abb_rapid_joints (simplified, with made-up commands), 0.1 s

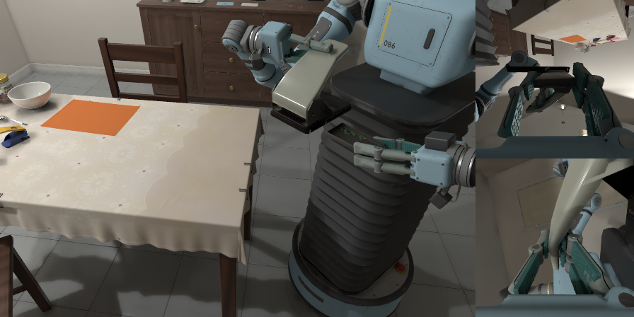R joints 39 10 100 115 -96 -113, 359 -41 404, -28 96 5, -29 -3 -96, 13. L joints 27 34 101 106 -91 -55, 404 148 282, 8 -95 -31, 100 8 4, 54. Torso joints 326. Camera 925 398 666, -48 -62 -62, -80 61 1
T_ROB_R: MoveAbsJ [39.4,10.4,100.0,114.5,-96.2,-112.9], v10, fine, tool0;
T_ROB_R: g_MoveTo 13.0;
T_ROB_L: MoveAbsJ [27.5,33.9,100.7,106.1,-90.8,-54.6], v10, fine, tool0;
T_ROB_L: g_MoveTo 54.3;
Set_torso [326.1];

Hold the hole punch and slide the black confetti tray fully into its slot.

T_ROB_R: MoveAbsJ [39.3,10.5,100.4,114.6,-95.7,-113.0], v20, fine, tool0;
T_ROB_R: g_MoveTo 0.2;
T_ROB_L: MoveAbsJ [27.2,34.1,101.2,106.3,-90.5,-54.5], v20, fine, tool0;
T_ROB_L: g_MoveTo 48.7;
